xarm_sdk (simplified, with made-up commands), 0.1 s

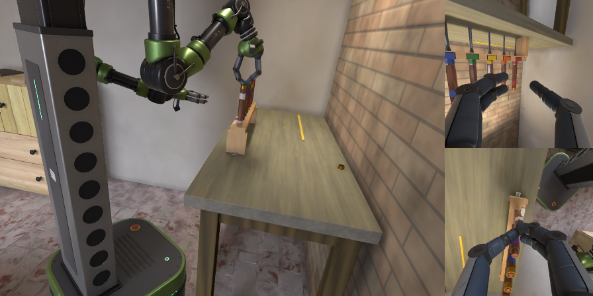R 410 -251 1027, -5 3 -100, -73 68 6, 0, tips 0 -8 143, 12 4 143, -12 9 144. L 480 43 901, 91 -38 -19, 40 92 4, 35, tips 0 27 146, 12 -26 146, -12 -25 147. Base. Camera -363 -863 1181, 68 61 -39, 69 -72 8
right.set_servo_cartesian([409.6, -251.4, 1027.0, 176.6, -0.8, -133.1])
right.set_gripper_position(0)
right.move_thumb(0.0, -8.2, 143.5)
right.move_index(11.5, 4.2, 143.2)
right.move_middle(-11.5, 8.8, 144.1)
left.set_servo_cartesian([480.3, 43.5, 900.5, 167.5, 79.1, 144.4])
left.set_gripper_position(238)
left.move_thumb(0.0, 26.9, 145.7)
left.move_index(11.5, -25.7, 146.3)
left.move_middle(-11.5, -25.5, 146.6)
base.move(0.0, 0.0, 0.0)

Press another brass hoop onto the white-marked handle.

right.set_servo_cartesian([409.4, -251.4, 1028.0, 176.2, -1.1, -133.1])
right.move_thumb(0.0, 4.1, 138.0)
right.move_index(11.5, -0.3, 141.6)
right.move_middle(-11.5, -0.4, 141.3)
left.set_servo_cartesian([481.8, 42.8, 900.3, 167.8, 79.0, 144.6])
left.set_gripper_position(239)
left.move_thumb(0.0, 26.8, 145.8)
left.move_index(11.5, -25.2, 146.5)
left.move_middle(-11.5, -25.0, 146.5)
base.move(-0.1, 0.1, 0.0)
